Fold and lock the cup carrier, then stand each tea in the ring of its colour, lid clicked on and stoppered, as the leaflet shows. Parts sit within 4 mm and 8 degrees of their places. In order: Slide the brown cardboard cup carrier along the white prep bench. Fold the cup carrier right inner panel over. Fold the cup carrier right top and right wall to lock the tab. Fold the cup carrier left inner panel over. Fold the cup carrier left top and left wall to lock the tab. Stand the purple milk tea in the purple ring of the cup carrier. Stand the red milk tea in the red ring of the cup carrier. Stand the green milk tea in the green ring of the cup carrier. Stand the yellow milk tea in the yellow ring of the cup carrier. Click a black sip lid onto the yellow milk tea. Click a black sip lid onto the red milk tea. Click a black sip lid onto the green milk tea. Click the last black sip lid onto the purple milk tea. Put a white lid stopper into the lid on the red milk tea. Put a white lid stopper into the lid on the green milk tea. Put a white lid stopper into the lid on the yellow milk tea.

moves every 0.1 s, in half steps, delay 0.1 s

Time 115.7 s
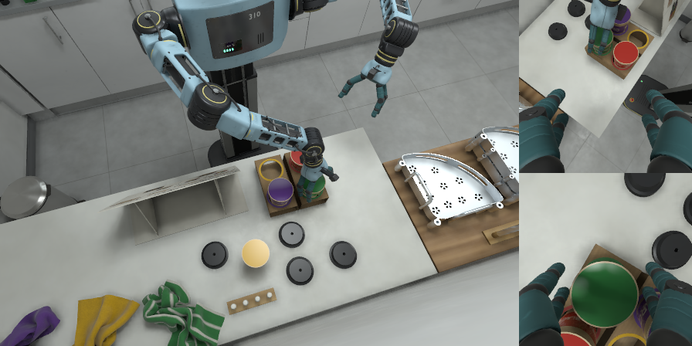C567 R540746346520596481430500428103t519440631i519560632m481560631r481441631e460659365 L573703399469587461422500563104t519560631i519440632m481440631r481560631e590663497

R497480501
R497460501
R493430501
R483406502
R461382504502502501500e453418474
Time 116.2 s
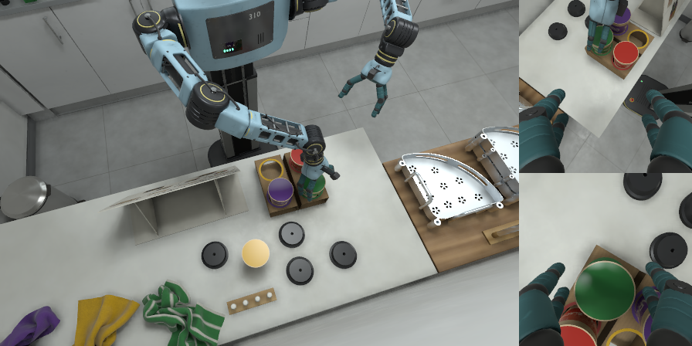C567 R540741346520596481431500428103t519440631i519560632m481560631r481441631e459657364 L573703399469587461422500563104t519560631i519440632m481440631r481560631e590663497

R437364506503504502500e434402470
R408360508504506505500
R385366509506506506500
R366380510506506506500
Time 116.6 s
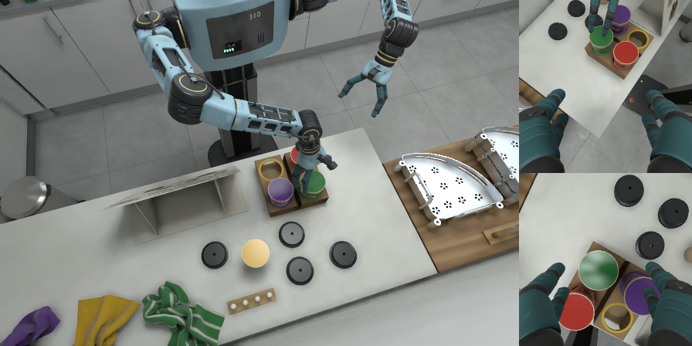C567 R533722347519596481429500429103t519440631i519560632m481560631r481441631e450643359 L573703399469587461422500563104t519560631i519440632m481440631r481560631e590663497

R354392511506506506500e361424487
R345404512506506506500
R337412512506506506500
R334420515506506506500
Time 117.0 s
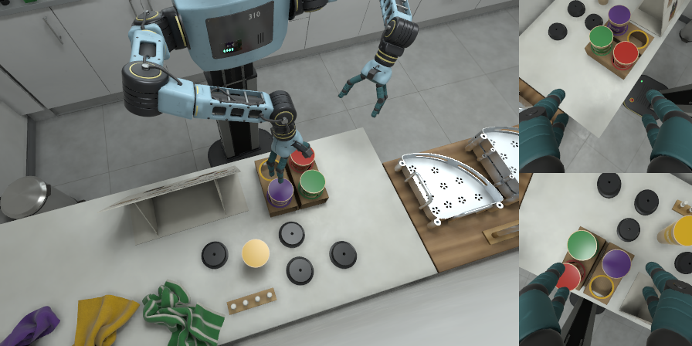C567 R513705348517597482427501431103t519440631i519560632m481560631r481441631e429630356 L573703399469587461422500563104t519560631i519440632m481440631r481560631e590663497

R332426514506504506500e338476531
R329430515
R327434514504502505500
R327438514
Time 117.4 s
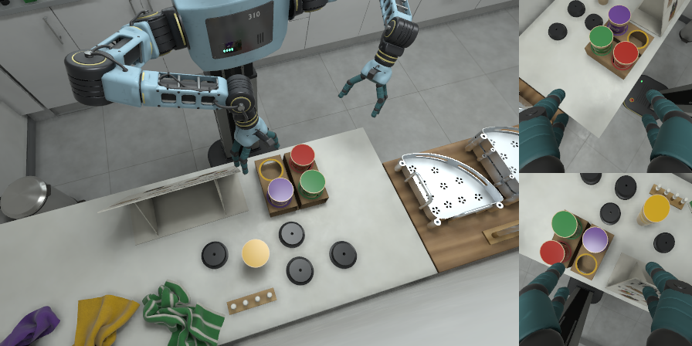C567 R488693350516597484426501433103t519440631i519560632m481560631r481441631e403625360 L573703399469587461422500563104t519560631i519440632m481440631r481560631e590663497

R326442513
R326444513
R325446515501498503500
R325448515
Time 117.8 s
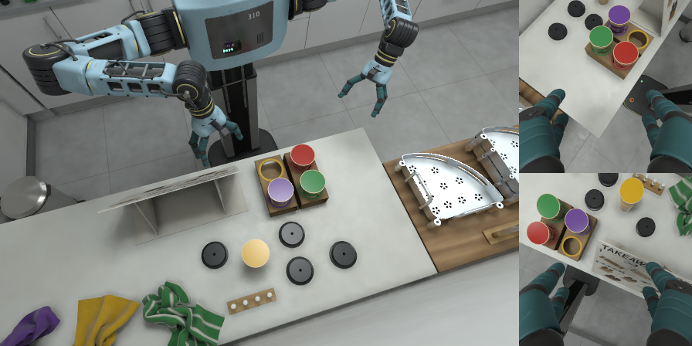C567 R461683351516598484425501433103t519440631i519560632m481560631r481440631e377632372 L573703399469587461422500563104t519560631i519440632m481440631r481560631e590663497

R325450515499496502500
R325452515497496501500
R324454512497494501500e446622605
R326458513497494498500e466614598
